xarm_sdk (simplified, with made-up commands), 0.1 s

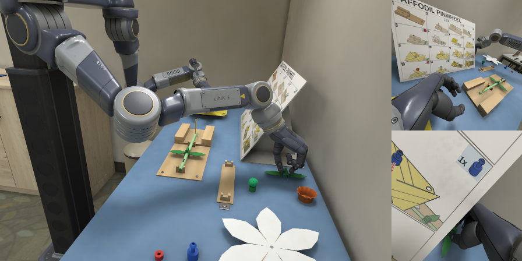R 685 -98 808, 0 -1 -100, 100 0 0, 5, tips 15 32 124, 15 62 125, 7 44 74, -10 40 66, -22 39 59. L 391 252 855, -21 -76 -62, -97 26 0, 26, tips 15 -26 125, 24 -68 125, 6 -67 125, -10 -41 66, -21 -39 60. Base. Camera 524 -747 1182, -14 91 -39, 99 17 3
right.set_servo_cartesian([685.4, -98.5, 808.1, -179.8, 0.4, 89.9])
right.set_gripper_position(46)
right.move_thumb(15.2, 32.3, 124.2)
right.move_index(15.5, 61.6, 125.4)
right.move_middle(6.6, 43.5, 73.8)
right.move_ring(-10.1, 40.1, 65.9)
right.move_little(-21.7, 38.6, 59.4)
left.set_servo_cartesian([391.3, 252.4, 855.1, 179.9, -52.0, -105.0])
left.set_gripper_position(229)
left.move_thumb(15.0, -26.3, 124.5)
left.move_index(23.9, -67.5, 125.0)
left.move_middle(5.8, -66.9, 125.4)
left.move_ring(-9.9, -40.7, 66.4)
left.move_little(-21.0, -38.8, 60.0)
base.move(0.0, 0.0, 0.0)

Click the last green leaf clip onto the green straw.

right.set_servo_cartesian([685.7, -98.2, 808.7, -179.9, 0.4, 89.9])
right.set_gripper_position(39)
right.move_thumb(15.1, 33.7, 124.3)
right.move_index(15.4, 59.7, 125.4)
right.move_middle(6.6, 43.3, 74.0)
right.move_ring(-10.1, 40.2, 66.0)
right.move_little(-21.5, 38.6, 59.5)
left.set_servo_cartesian([391.2, 252.3, 855.1, 180.0, -51.9, -105.1])
left.set_gripper_position(223)
left.move_thumb(15.1, -26.5, 124.5)
left.move_index(23.8, -67.6, 125.0)
left.move_ring(-9.9, -40.9, 66.3)
left.move_little(-20.7, -38.8, 60.0)
